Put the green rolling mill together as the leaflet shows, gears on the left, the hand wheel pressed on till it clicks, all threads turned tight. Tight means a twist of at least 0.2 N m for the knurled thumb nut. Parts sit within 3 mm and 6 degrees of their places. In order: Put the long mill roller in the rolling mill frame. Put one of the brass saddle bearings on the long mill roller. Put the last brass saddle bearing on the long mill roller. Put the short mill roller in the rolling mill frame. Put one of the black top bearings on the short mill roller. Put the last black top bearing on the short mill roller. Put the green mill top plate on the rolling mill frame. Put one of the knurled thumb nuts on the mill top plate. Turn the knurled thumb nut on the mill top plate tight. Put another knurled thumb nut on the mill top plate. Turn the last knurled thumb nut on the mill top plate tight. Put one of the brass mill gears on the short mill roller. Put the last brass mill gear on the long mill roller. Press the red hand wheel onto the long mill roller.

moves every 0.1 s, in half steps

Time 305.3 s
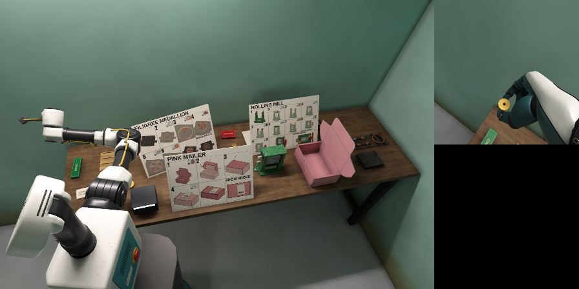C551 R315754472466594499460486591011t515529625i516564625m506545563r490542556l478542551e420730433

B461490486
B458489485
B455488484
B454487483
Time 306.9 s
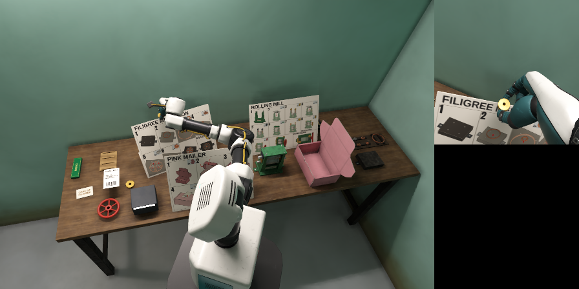C551 R443754499467594507481486597011t515529625i516564625m506545563r490542556l478542551e537730438

Ri501491498r500501500 B439484477
B439485478
B440485478
B441485479
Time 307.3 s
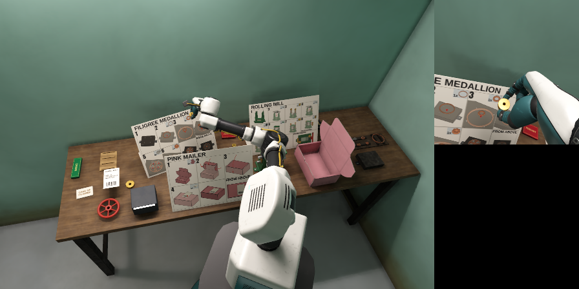C551 R482754501467594509488486598011t515529625i515565626m506545563r490543556l478542551e571730434

B442485479
B442485479
B445485480
B446485480
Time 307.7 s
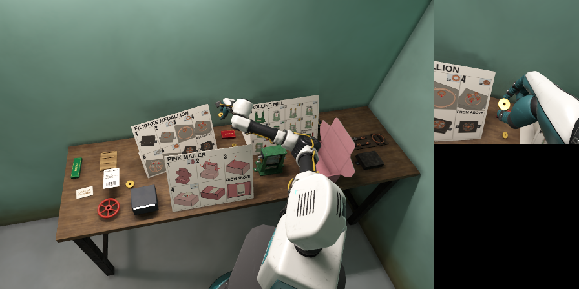C551 R518754501468594511494486599011t515529625i515565626m506545563r490543556l478542551e603730429

B447486481
B449487482
B451488482
B454488483
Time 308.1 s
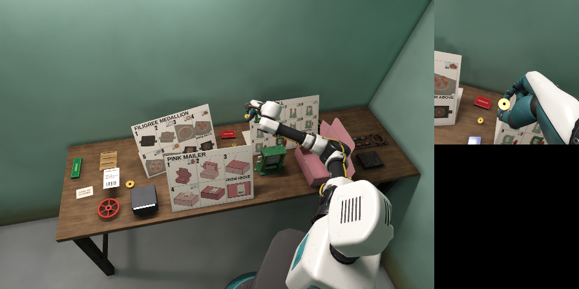C551 R550754499469594513499486599011t515529625i515565626m506545563r490543556l478542551e631730423

B457489484
B460489486
B462490486
B466491487
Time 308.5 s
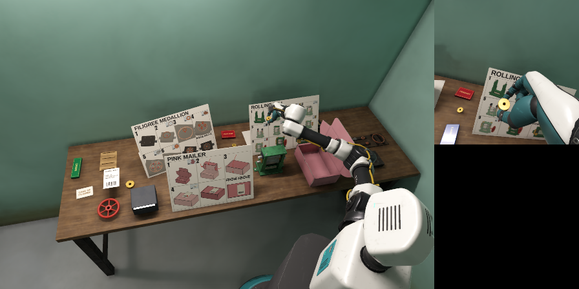C551 R576754496469594514503486599011t515529625i515565626m506545563r490543556l478542551e654730416

B468491488
B472492490
B474493491
B478494492
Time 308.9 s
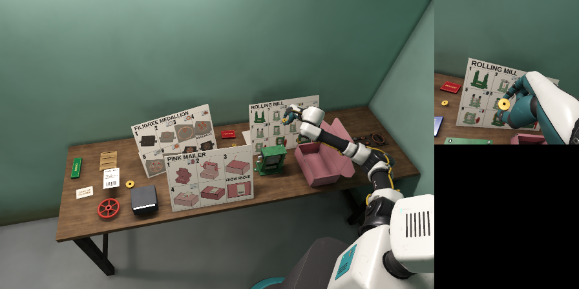C551 R595754494470594515507486599011t515529625i515565626m506545563r490543556l478542551e669730411

B482495493
B485496495
B489497496
B492498497
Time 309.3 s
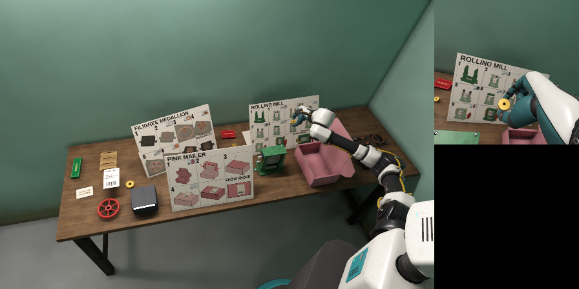C551 R604754492470594516508486599011t515529625i515565626m506545563r490543556l478542551e678730408

hold
hold
hold
R487524495495492503500
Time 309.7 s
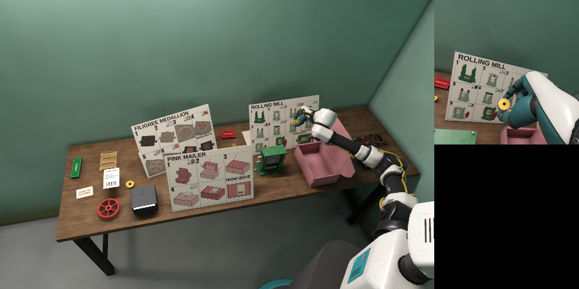C551 R606754492470594516509486599011t515529625i515565626m506545563r490543556l478542551e679730408

R478552489492482506500
R470580481488474511500
R467588479486472512500
R468586478486472512500
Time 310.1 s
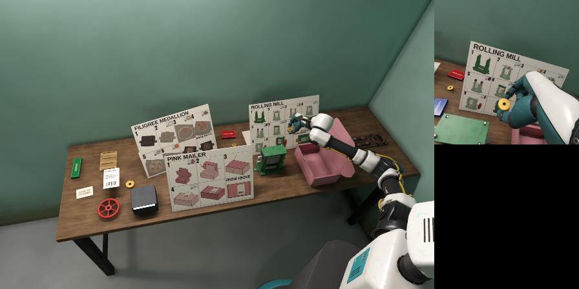C551 R600767489464593504495494600011t515529625i515565626m506545563r490543556l478542551e678736406

R471576479489474512500
R477562480492478510500
R483548482494484509500
R490526490
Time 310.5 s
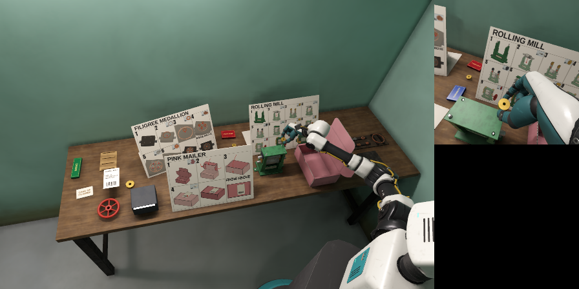C551 R595781485458590492480499598011t515529625i515565626m506545563r490543556l478542551e675743403

R497508495
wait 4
R501496497
hold
hold
R502498496
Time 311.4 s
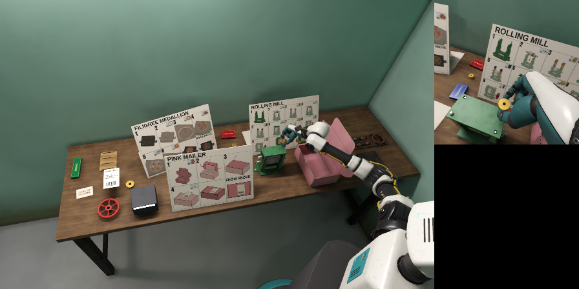C551 R595782485457590491479500598011t515529625i515565626m506545563r490543556l478542551e674744402

R502502496502500499500
R503506493503500498500
R501508494505498497500
R499508496
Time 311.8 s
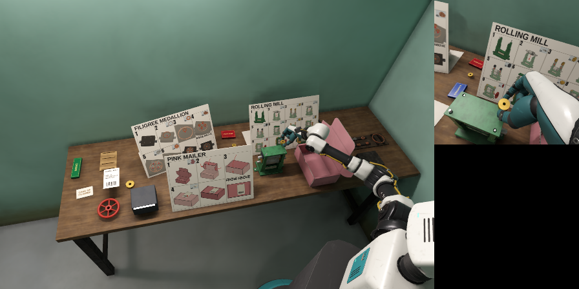C551 R596784484458590492479498598011t515529625i515565626m506545563r490543556l478542551e675745402

R501508497
R499506498
R501506497
R499506498
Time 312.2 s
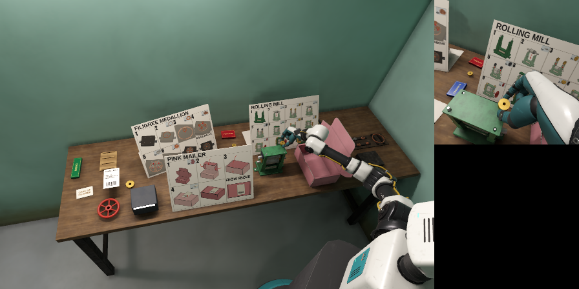C551 R596786484459591493478498598011t515529625i515565626m506545563r490543556l478542551e674746401

R501506497
R501504497
R501502497
R501502497
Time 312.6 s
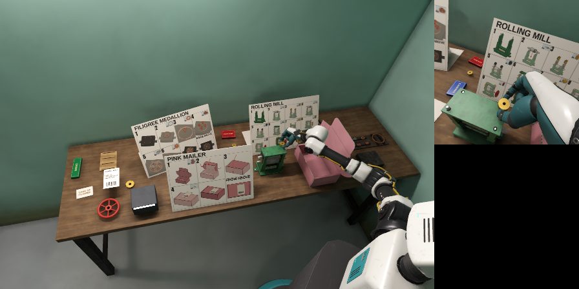C551 R596787484458591493478498598010t516529625i515565626m506545563r490543556l478542551e674747401

hold
R501496497
hold
hold
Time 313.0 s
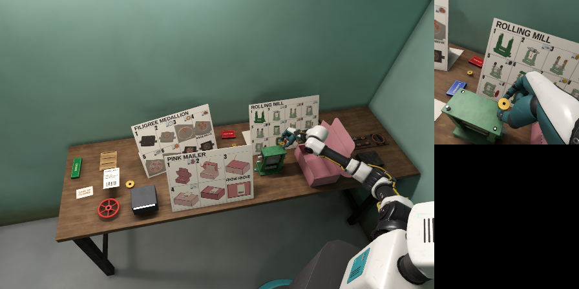C551 R596787484459591493478498598010t516529625i515565626m506545563r490543556l478542551e674747401

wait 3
Rt500506499i500494499
Rt500501500i500499500
Rt500498500i500502500
Rt500496500i500504500
Rt500495500i500504500
Rt500497500
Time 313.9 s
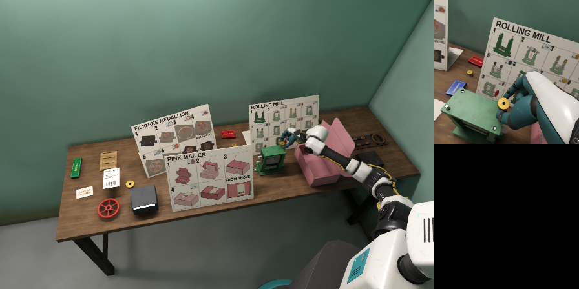C551 R596787484459591493478498598016t516526625i515569626m506545563r490543556l478542551e674747401

Rm500499505r500499502l500498504
Ri500499499m500500506r500498506l500499503
Rm500500507r500499504l501498506
Rm500500503l501499503
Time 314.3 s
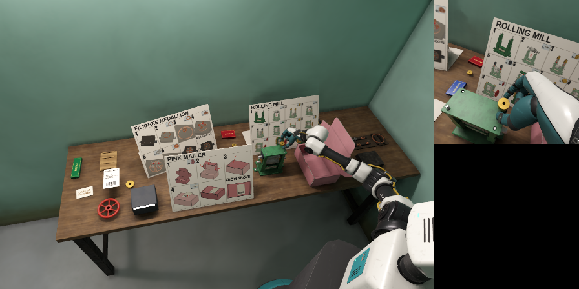C551 R596787484459591493478498598017t516524625i515569625m506544569r490541561l478540554e674747401

R499496498501502497500m500500502r500498503l500500502
R498496497503502486500m500500502r500498504l500500502
R495496496504502473500
R491494497507500464500m500500502
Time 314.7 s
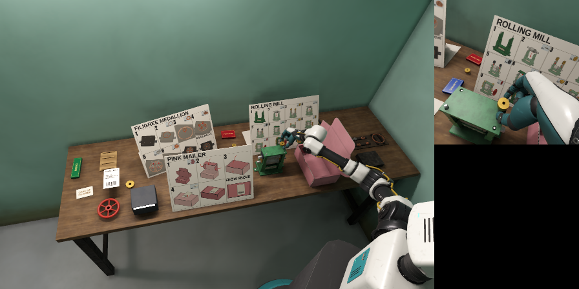C551 R596787484466594494479498598017t516524625i515569625m507544571r490539564l478540557e670749400

R491496497508500461500m500500502r500501501l501500502
R491498497508500461500r500501501
R492498496505502465500m500500502
R493498497504502471500
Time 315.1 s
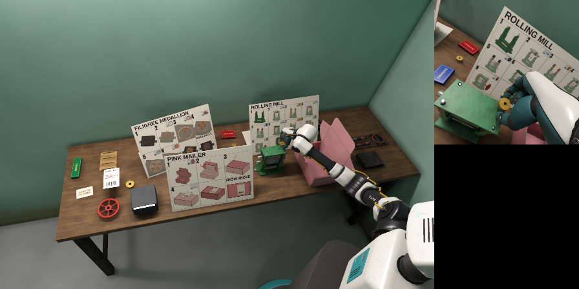C551 R595787484490600499479499598017t516524625i515569625m507544573r490540566l479539559e656756399

R489496495503500479500
R476496492
R467496484
R475496474502500499500
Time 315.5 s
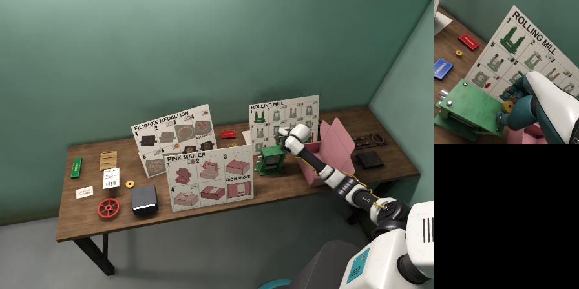C551 R592787483499600500479500598017t516524625i515569625m507544574r490540566l479540559e646758397

R506496469
R558496482
R580496508
R561498548
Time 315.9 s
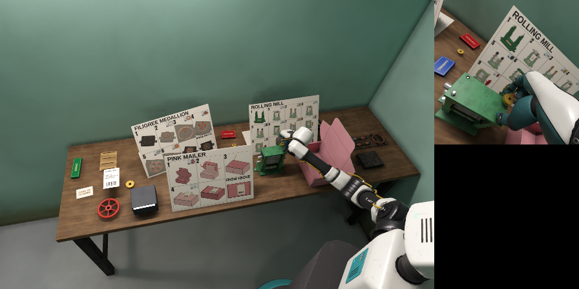C551 R597787481500600501478499598022t516524625i516579626m507544574r490540566l479540559e656757397

R508498558i499488499
R438494537t499501500
R409496494i500499500
R436496449
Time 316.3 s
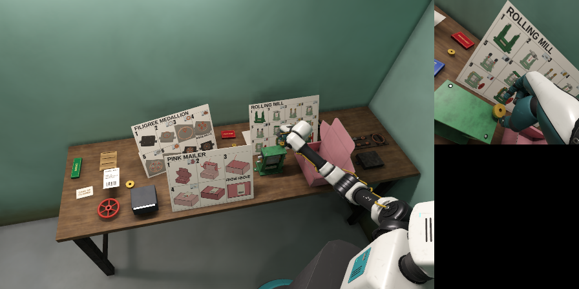C551 R594788488500600500479501598023t503518624i515568625m507544574r490540566l479540559e644756399

R491496433t513508500
R563498457t506506499
R587498499t502501499
R563496547t499500500
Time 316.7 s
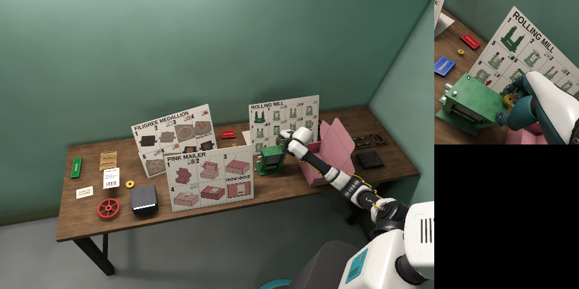C551 R597787481500600501478499598020t516526624i517579627m507544574r490540566l479540559e656757398

R508500558t499499500i498488498
R435494536i499497499
R409496494
R436494449
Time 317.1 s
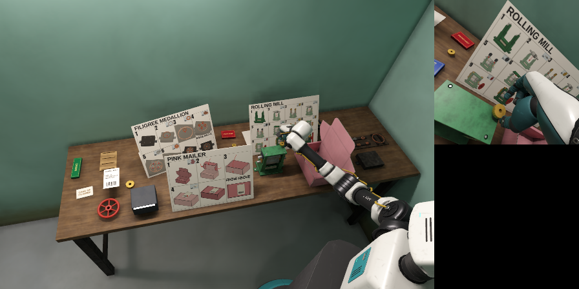C551 R594788488500600500479501598023t504518624i515568625m507544574r490540566l479540559e644756399

R488494433t513508501
R563498457t506506500
R587498497t501502500
R564498544t499500500i499498500
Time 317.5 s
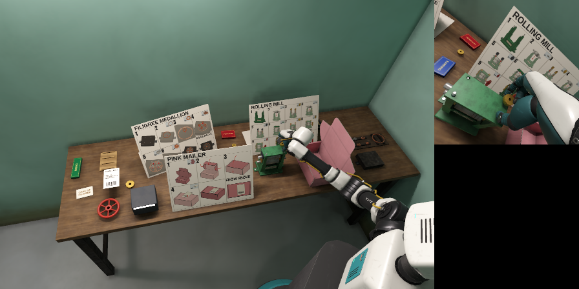C551 R597787481500600501478499598021t516525625i515579626m507544574r490540566l479540559e657757398

R506500556i500488499
R435494536i500497500
R409494494
R436494449i500501500
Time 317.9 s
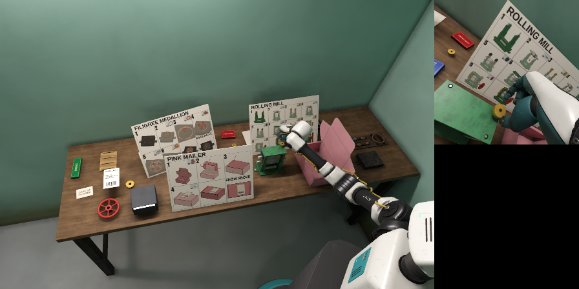C551 R594788488500600499479501598024t504517624i515568625m507544574r490540566l479540559e644757399

R491494433t513509500
R563500457
R587498499t501502500
R562498545t499500500
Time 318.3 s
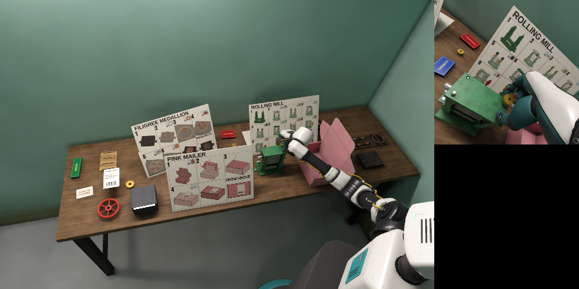C551 R597787481500600501478499598020t516526624i516579626m507544574r490540566l479540559e657757398

R505498557i499488499
R435494536i500497500
R409494494
R438496448
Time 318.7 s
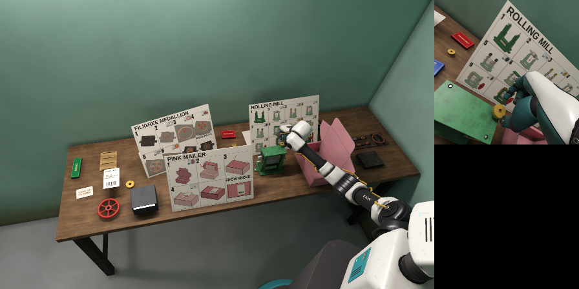C551 R594788488500600500479501598023t503518624i515568626m507544574r490540566l479540559e644756399

R491494433t514508501
R562498456
R584498499t501501500
R562498545
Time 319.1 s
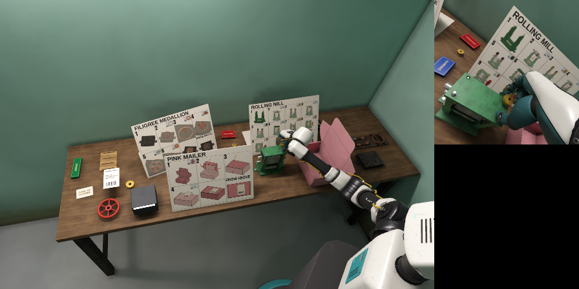C551 R597787481500600501478499598021t517526625i516579627m507544574r490540566l479540559e656757397

R508500558i499488498
R437494535i499497499
R407496505
R427494492
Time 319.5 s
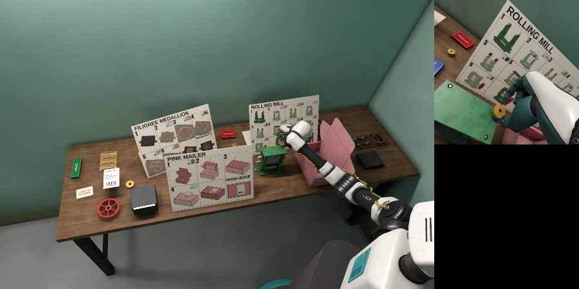C551 R594788489501600500479501598024t503517624i515568625m507544574r490540566l479540559e643756399

Rt513509500i500501500
Rt510515499
Rt503505499
Rt500501500
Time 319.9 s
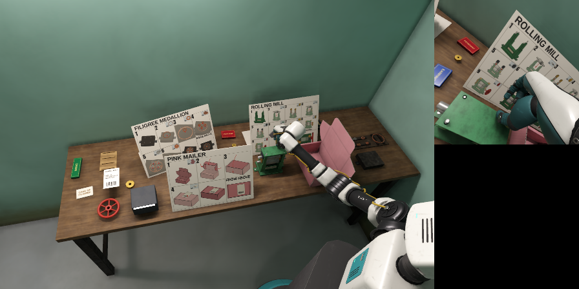C551 R588788488500600500479500598014t517527624i515569625m507544574r490540566l479540559e638756399

Rt498498500
hold
R501494494
R501494494
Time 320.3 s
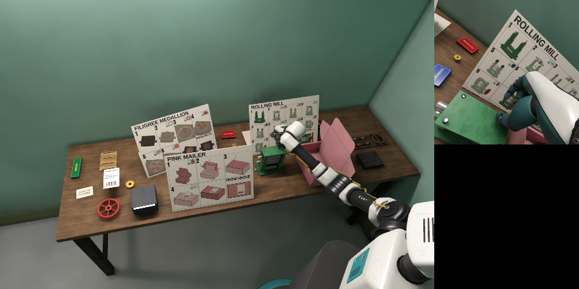C551 R588787488500600500479500598016t515525624i515569625m507544574r490540566l479540559e639757399

hold
hold
R509496463
R521496435
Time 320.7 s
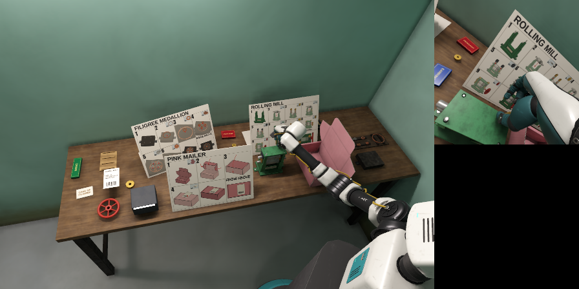C551 R589787487500600500479500598016t515525624i515569625m507544574r490540566l479540559e641757398

R559496441
R584496482
R568496533
R527498561i499486499
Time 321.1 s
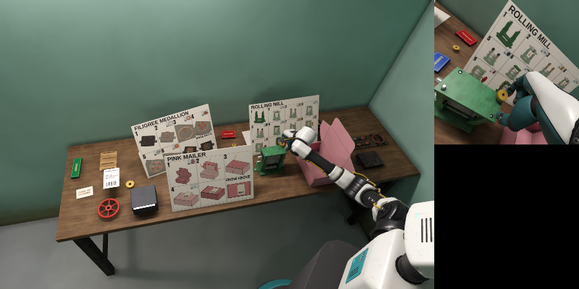C551 R600788482500600501479499598019t515525624i515573626m507544574r490540566l479540559e659756398

R455494547
R412496509i500498500
R427496460
R471496433t510505501i500501500
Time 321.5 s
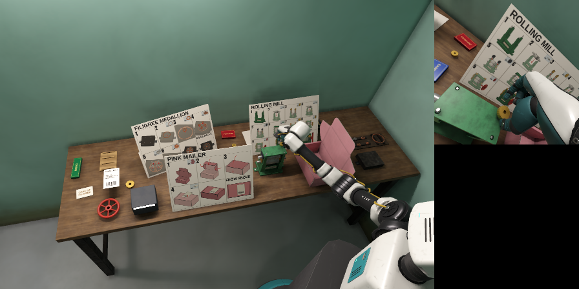C551 R591787486499600500479500598023t509518624i515568625m507544574r490540566l479540559e643757398

R545498448t508508500
R586498485t502503500
R571496534t500501500
R531500561t499500500i498488499
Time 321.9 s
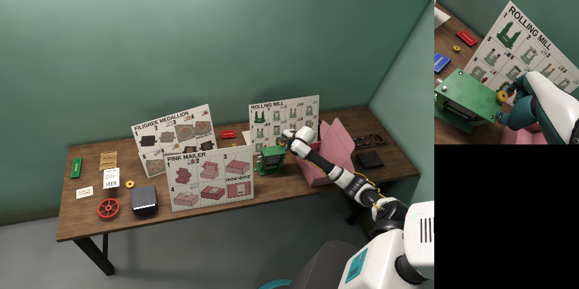C551 R600788482500600501478499598018t516525624i516573626m507544574r490540566l479540559e659756398

R455496545i499494499
R411496507i499499500
R424496459
R470494431t510504500i500501500
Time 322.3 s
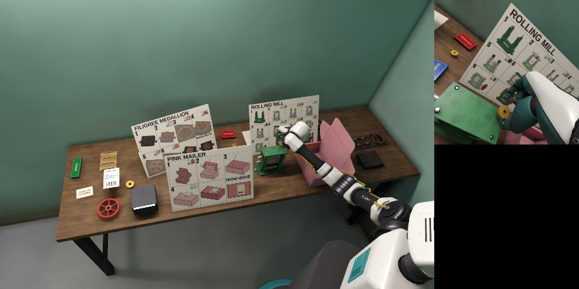C551 R591787486500600500479500598023t508518625i515568625m507544574r490540566l479540559e643757398

R543496446t509508499
R586498485t502502500
R571496534
R533500560t499500500i499488498
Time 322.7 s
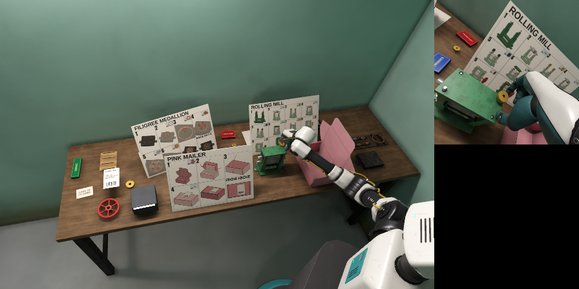C551 R600788482500600501478499598018t516525624i515573626m507544574r490540566l479540559e659756398

R455494545t499500500i500494499
R410496510i500499500
R424496459
R471496433t510505500
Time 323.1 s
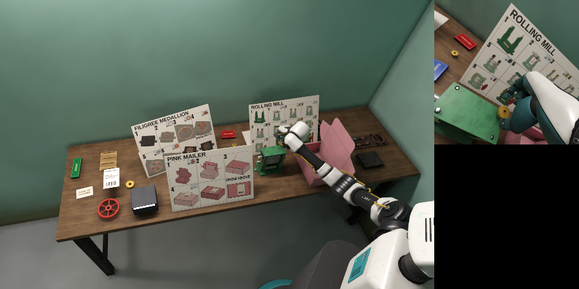C551 R591787486499600500479500598023t509518625i515569625m507544574r490540566l479540559e643758398

R545498448t508508499
R586498485t502502500
R570496532t499500500
R530498559i498488498
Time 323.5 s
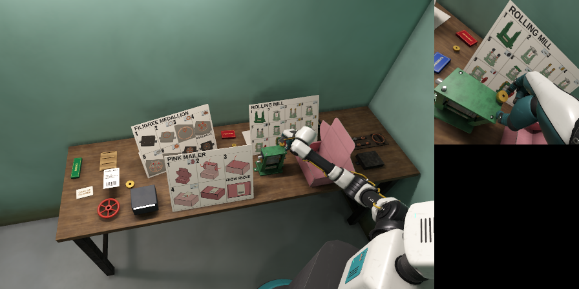C551 R600788482500600501478499598018t516525624i515573626m507544574r490540566l479540559e659756398

R455494545
R409496508i500499500
R424496459
R470494431t510505500
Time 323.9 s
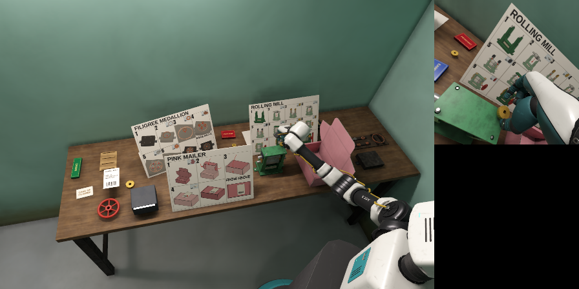C551 R591787486499600500479500598023t508518624i515569625m507544574r490540566l479540559e643758398

R545496448t509508500
R588498484t502502500
R571496534
R533500560i497489498
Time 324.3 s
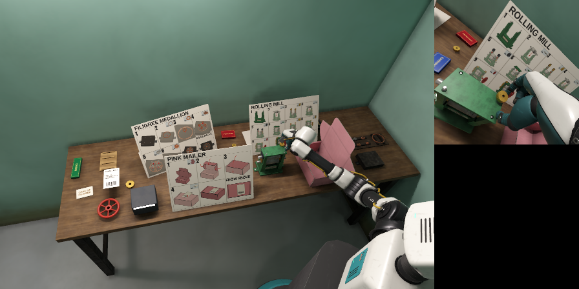C551 R600788482500600501478499598018t516525624i516573626m507544574r490540566l479540559e659756398

R455496545t499500500
R409496508
R424496459
R470494431t510505500
